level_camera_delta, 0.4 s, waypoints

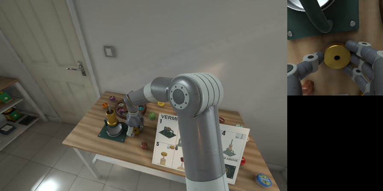R -59 697 484, 1 100 -1, 43 0 90, 53, tips 0 -35 174, 30 30 176, 0 41 178, -30 29 176. Base. Camera 723, 0 62 78, 100 0 0

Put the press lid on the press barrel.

R500492500500500500485t500516497i500494499m500478496r500494499 B500500500
